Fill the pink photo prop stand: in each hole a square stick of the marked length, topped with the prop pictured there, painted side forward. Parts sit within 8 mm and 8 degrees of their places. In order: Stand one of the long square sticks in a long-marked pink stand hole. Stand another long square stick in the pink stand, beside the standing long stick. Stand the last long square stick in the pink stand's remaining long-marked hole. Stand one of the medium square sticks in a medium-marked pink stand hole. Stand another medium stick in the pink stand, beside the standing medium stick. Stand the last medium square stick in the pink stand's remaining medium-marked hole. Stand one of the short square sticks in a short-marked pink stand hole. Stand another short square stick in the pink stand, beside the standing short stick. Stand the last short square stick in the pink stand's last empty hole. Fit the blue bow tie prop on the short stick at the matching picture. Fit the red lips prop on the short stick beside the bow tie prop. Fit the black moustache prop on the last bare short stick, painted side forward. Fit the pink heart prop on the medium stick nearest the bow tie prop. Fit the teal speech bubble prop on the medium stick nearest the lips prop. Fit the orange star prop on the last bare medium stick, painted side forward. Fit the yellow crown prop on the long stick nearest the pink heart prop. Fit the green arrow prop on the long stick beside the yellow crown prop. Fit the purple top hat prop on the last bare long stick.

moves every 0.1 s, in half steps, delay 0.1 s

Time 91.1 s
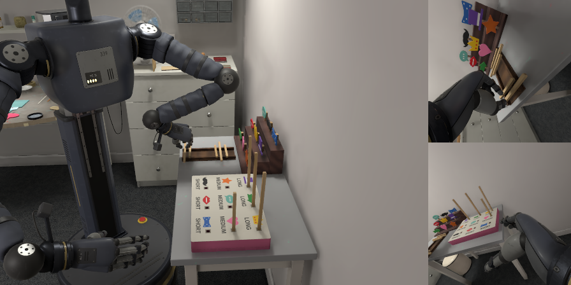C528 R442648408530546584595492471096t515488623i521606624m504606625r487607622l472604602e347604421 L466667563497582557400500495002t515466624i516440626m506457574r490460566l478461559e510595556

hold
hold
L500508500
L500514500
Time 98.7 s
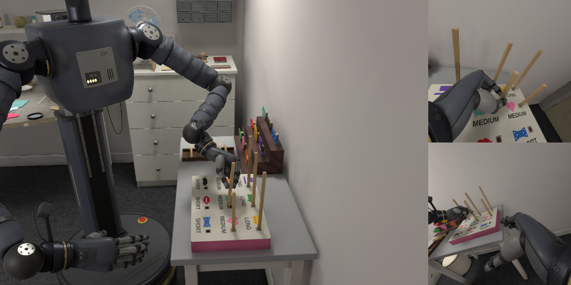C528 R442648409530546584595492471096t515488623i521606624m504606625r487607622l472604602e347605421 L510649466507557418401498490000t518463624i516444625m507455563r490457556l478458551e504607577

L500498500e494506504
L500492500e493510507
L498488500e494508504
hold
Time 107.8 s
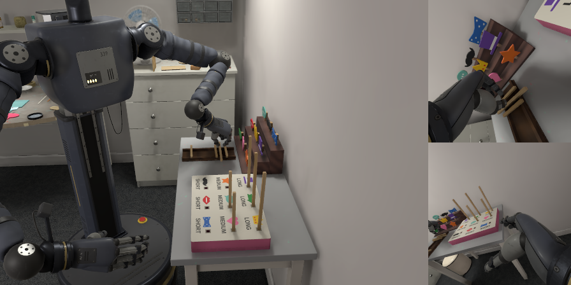C528 R442648408530546584595492471096t515488623i521606624m504606625r487607622l472604602e347605421 L505662560497587549400500495002t515466625i516440625m506457574r490460566l479461559e504590607

L499524532520502500500
L499526514
L498520504502500500500
L500510502
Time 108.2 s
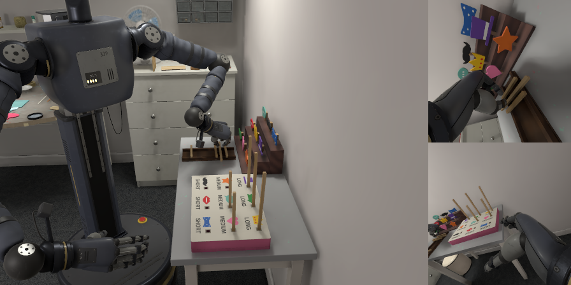C528 R442648408530546584595492471096t515488623i521606624m504606625r487607622l472604602e347605421 L505667565498582557400500496002t515466625i516440625m506457574r490460566l479461559e503592606

hold
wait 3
L500506500
L500514500502500502500
L500520500
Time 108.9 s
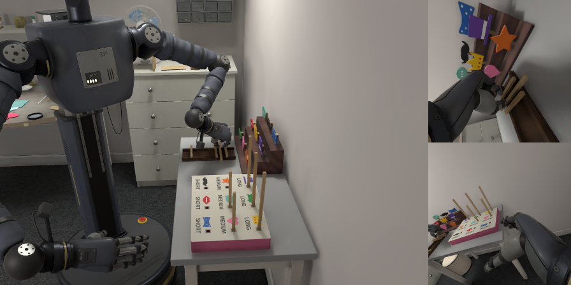C528 R442648408530546584595492471096t515488623i521606624m504606625r487607622l472604602e347605421 L505668565498582557400500495002t515466625i516440625m506457574r490460566l479461559e503593606

L500522500
L500520500e501504492
L500514500
L500508500
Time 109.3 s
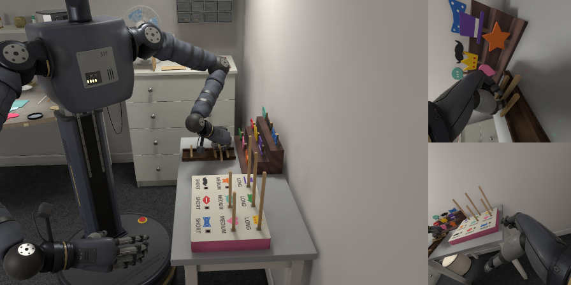C528 R442648408530546584595492471096t515488623i521606624m504606625r487607622l472604602e347604421 L505672565497582558400499495002t515466625i516440625m506457574r490460566l479461559e503595604

hold
hold
Lt500495500i500503501
Lt500494500i500504501
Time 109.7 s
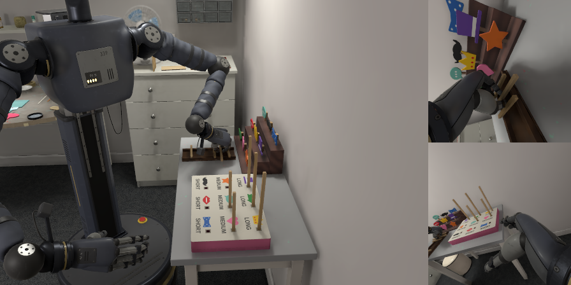C528 R442648408530546584595492471096t515488623i521606624m504606625r487607622l472604602e347604421 L505673565497582558400499495001t515465625i516441626m506457574r490460566l479461559e503595604

Lt500494500i501506500
Lt501497499
Lt501493497i502509497m500500499r500500499l500500499
Lt501489495i502512495m500500497r500500497l500500497
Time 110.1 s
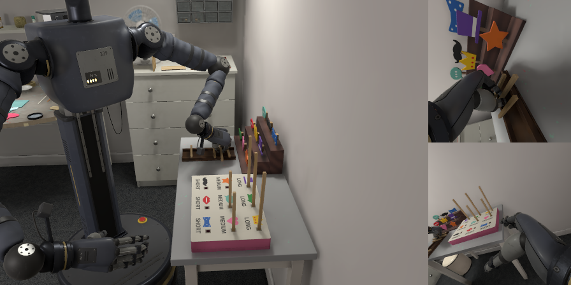C528 R442648408530546584595492471096t515488623i521606624m504606625r487607622l472604602e347604421 L505673565497582558400500495000t515463625i516443627m506457574r490460566l479461559e503595604

Lt501487495i502513495l501500497
Lm500500497r500500497
Lm500500497r500500497l501499498
Lt502488496m500500497l500500498
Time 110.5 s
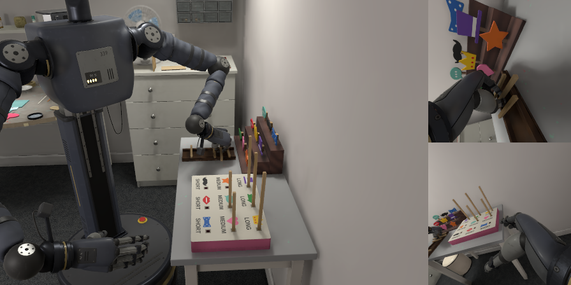C528 R442648408530546584595492471096t515488623i521606624m504606625r487607622l472604602e347604421 L505673565497582558400500495000t515462624i516444626m506456570r490460561l479460556e503595604

Lm500500497r500500497l500500498
L500498500m500500497r500500497l500500498
L500488500
L502476498498500498500m500500497r500499498l500499498
L503462490490500499500
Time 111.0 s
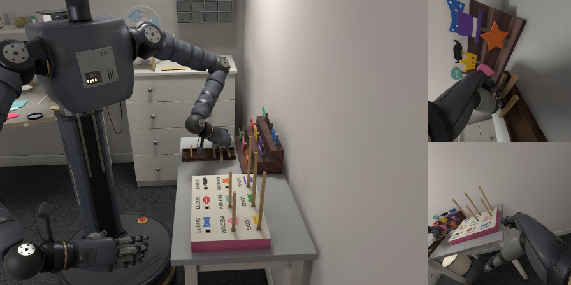C528 R442648408530546584595492471096t515488623i521606624m504606625r487607622l472604602e347604421 L505672565497582558400500495000t515462624i516444626m506456567r491460559l479460553e503594604

L504452480484498499500m500500497r499499498l500499498
L507454469476498500500
L513462463468500499500
L515468461464500497500m500499499r500498499l500499499
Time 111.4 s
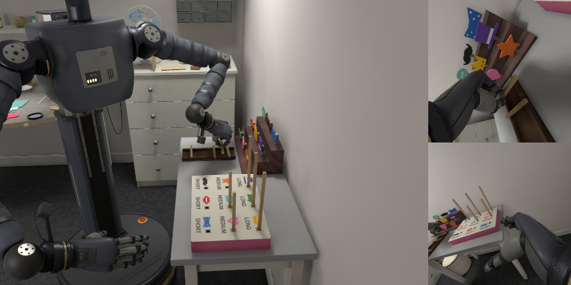C528 R442648408530546584595492471096t515488623i521606624m504606625r487607622l472604602e347604421 L506662560497589545400500495000t515462624i516444626m507456564r490459557l478459551e504587609

L515470459464498497500
L514468457464498497500
L514466455464500497500
L516462452464500497500
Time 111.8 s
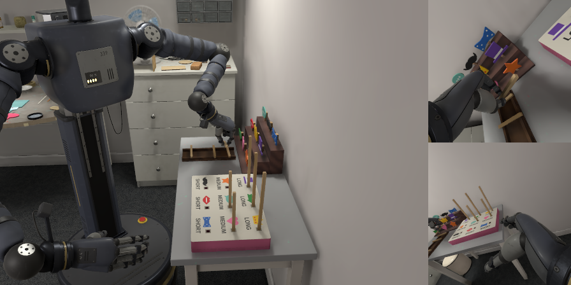C528 R442648408530546584595492471096t515488623i521606624m504606625r487607622l472604602e347604421 L509657550499598522400500494000t515462624i516444626m507455563r490457556l478458550e503582612

L520458450462500499500
L524450446462500499500
L525442442464500497500
L525438438464498497500
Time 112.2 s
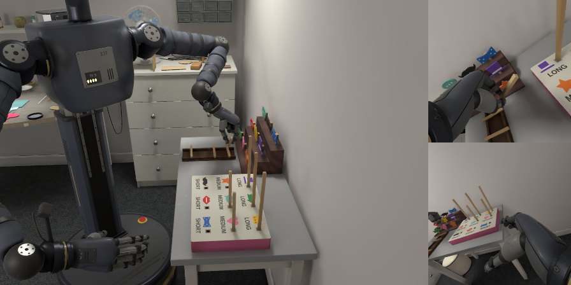C528 R442648408530546584595492471096t515488623i521606624m504606625r487607622l472604602e347604421 L514645536501599490400500494000t515462624i516444626m507455563r490457556l478458550e503575616

L525438438464498497500
L521446438464500497500
L515460439462500497500t503488496
L505478437462500497500
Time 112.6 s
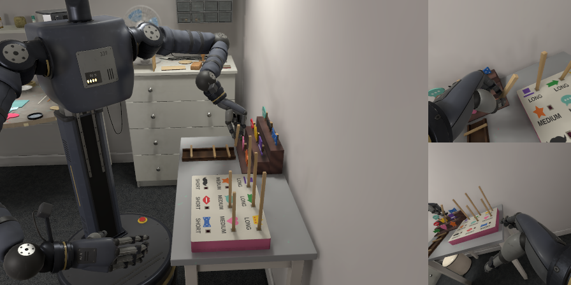C528 R442648408530546584595492471096t515488623i521606624m504606625r487607622l472604602e347604421 L519634523503594467400500493000t515462624i516444626m507455563r490457556l478458550e503573616

L493496440464500499500
L481514441464498499500e508532475
L473528442464498497500e506546471
L467536443464500497500
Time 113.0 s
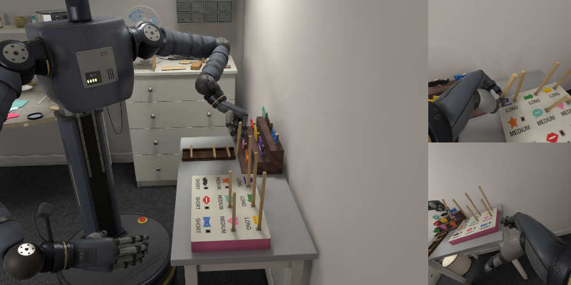C528 R442648408530546584595492471096t515488623i521606624m504606625r487607622l472604602e347604421 L518632509504581442400499492000t516462624i516444626m507455563r490457556l478458550e504578613

L463542447464500497500
L468544455468498497500
L475544464476498498500
L486536479486500499500
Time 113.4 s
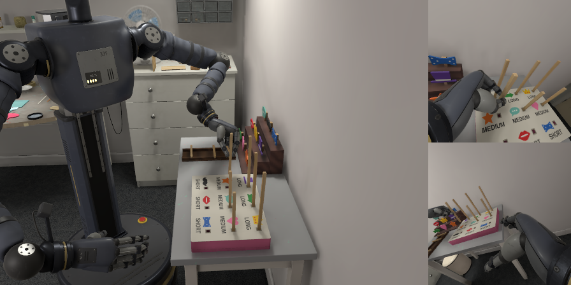C528 R442648408530546584595492471096t515488623i521606624m504606625r487607622l472604602e347604421 L511640496506563423400500492000t516462624i516444626m507455563r490457556l478458550e503593606

L493526493
L498514500
hold
L500500500
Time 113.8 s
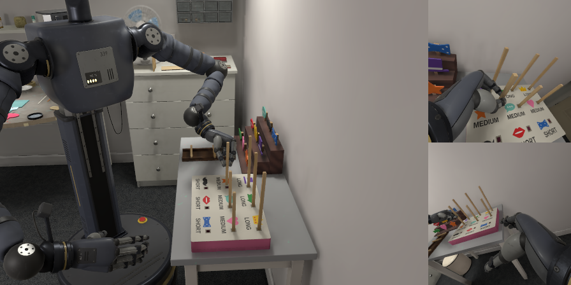C528 R442648408530546584595492471096t515488623i521606624m504606625r487607622l472604602e347604421 L509646493506558419400499492000t516462624i516444626m507455563r490457556l478458550e501599604

hold
hold
L500506498500498498500
L500514496500496496500
L500520498
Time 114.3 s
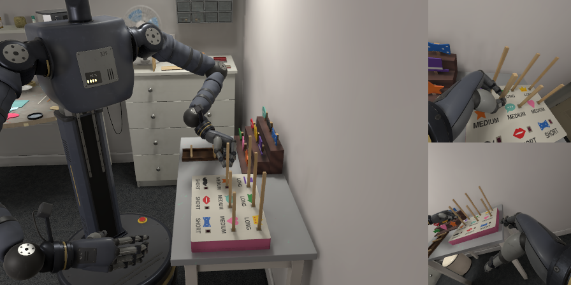C528 R442648408530546584595492471096t515488623i521606624m504606625r487607622l472604602e347605421 L509647493508558419400500491000t516462624i516444626m507455563r490457556l478458550e500599604

L502520500502498498500
L500512500
hold
L500500502
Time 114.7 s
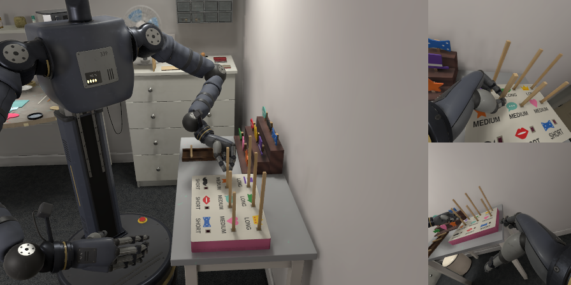C528 R442648408530546584595492471096t515488623i521606624m504606625r487607622l472604602e347605421 L509650493509559419401502490000t516462624i516444626m507455563r490457556l478458550e499602603

hold
hold
L500500500
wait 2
L500510500
L500522500500500502500
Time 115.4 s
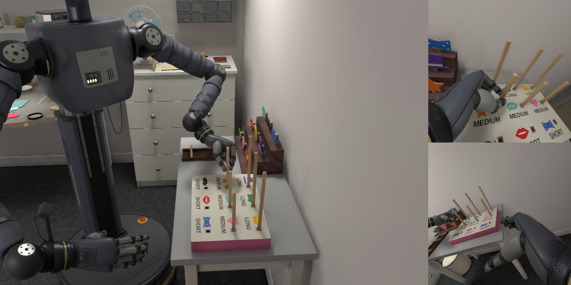C528 R442648408530546584595492471096t515488623i521606624m504606625r487607622l472604602e347605421 L509651493509559419401502490000t516462624i516444626m507455563r490457556l478458550e499603603

L500526500
L498522500
L498514500
hold
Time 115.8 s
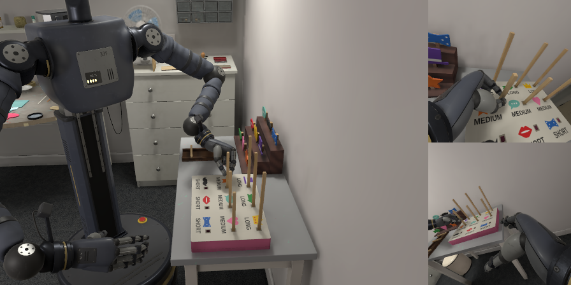C528 R442648408530546584595492471096t515488623i521606624m504606625r487607622l472604602e347605421 L509656493509559420401501490000t516462624i516444626m507455563r490457556l478458550e498605602

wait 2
Lt501494498i501506498
Lt501500500i500501500
Lt500502500i500498500
Lt500503500i500497500
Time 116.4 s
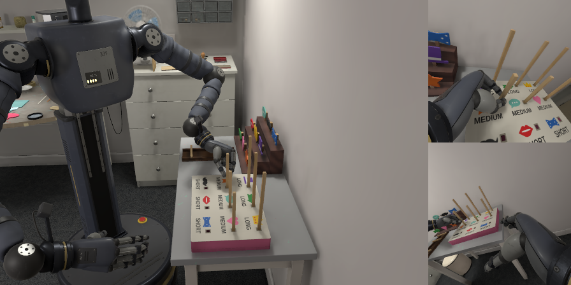C528 R442648408530546584595492471096t515488623i521606624m504606625r487607622l472604602e347605421 L509656493509559420401501490000t515463624i516443626m507455563r490457556l478458550e498605602

Lt500503500i500496500
Lt500503500
Li499497500m500502503r500501504l500502503
Li499499499m500503505l500501503
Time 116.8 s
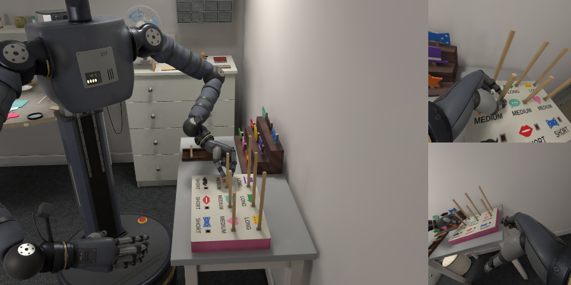C528 R442648408530546584595492471096t515488623i521606624m504606625r487607622l472604602e347605421 L509656493509559420401501490004t515467624i516439626m507455563r490457556l478458550e498605602

Lm500500506r500502507l501502506
Lm500500504l501501503
L500496504r500500503l500500502
L499490512m500500502r500500502l500500502
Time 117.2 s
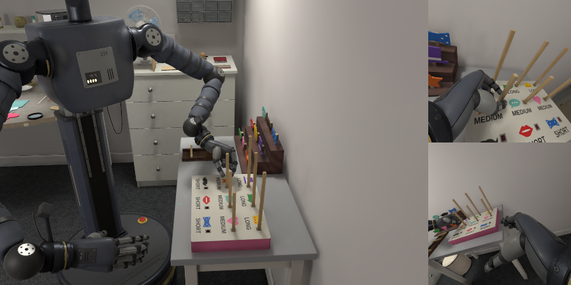C528 R442648408530546584595492471096t515488623i521606624m504606625r487607622l472604602e347605421 L509656493509559420401501490005t515467624i515438625m507457569r490459562l479460556e498605602

L496484524m500500502r500500502
L493478537502500502500m500500502
L490480543510500501500t500498500i500501500m499499504r500501502l501501502
L485488539518500500500t500494498i501505498m500499502r500501500l501500501
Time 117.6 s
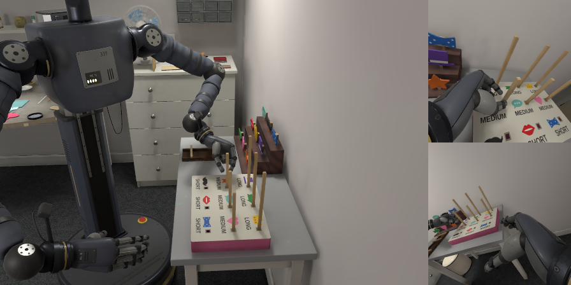C528 R442648408530546584595492471096t515488623i521606624m504606625r487607622l472604602e347605421 L508653498509559420401500490005t515468624i515438625m507457571r490459565l478460558e498600607

L481498536526500502500t500498500i500501500m500499502r500500501l500500501
L479504536532502501500t500496499i500504499m500500499r500500499
L477504540534502503500t501493498i501506498m500500497r500500497l500500498
L477506542534502503500t500502501i500500501m500500501r500500501l500500501
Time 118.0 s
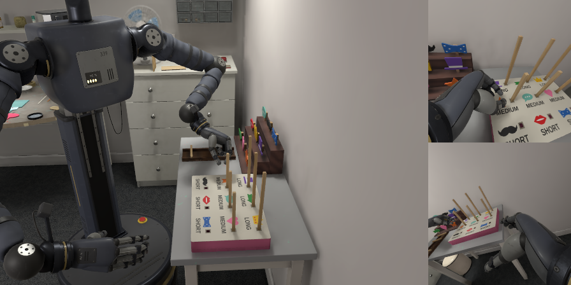C528 R442648408530546584595492471096t515488623i521606624m504606625r487607622l472604602e347605421 L504652507508573432400501490001t515464624i516441625m507456573r490460566l478461559e499596610

L480508546536502503500t500501500i500498500r500500501l501500501
L482508550536502503500t500498500i500502500m499500500r500499500l501500500
L488510553536502503500t499503501i499498501m500500501r500500501l500500501
L495512557536500503500r500500501e508482501
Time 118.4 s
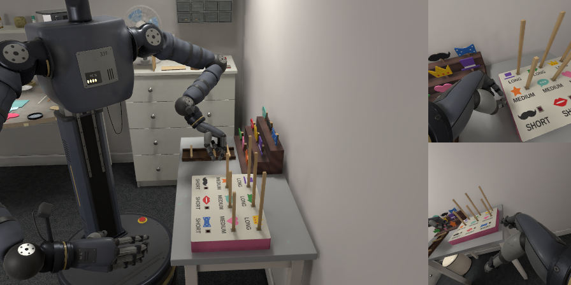C528 R442648408530546584595492471096t515488623i521606624m504606625r487607622l472604602e347605421 L499655520505590457400501492000t516461623i516444624m506456573r490459565l479461559e500592611

L499514562536500503500l500500501
L504518566536502503500t500502500i500499500
L506520570536502503500
L506520570536502503500
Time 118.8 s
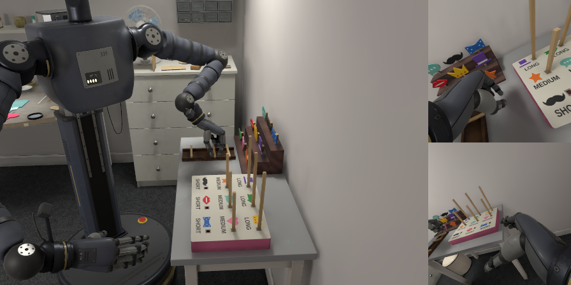C528 R442648408530546584595492471096t515488623i521606624m504606625r487607622l472604602e347605421 L499658533503598480400502493002t515466625i516440626m507456574r490460566l479461560e501589612

L499518564536502501500
L489514557536500501500
L478512550536500503500
L465508543534502503500
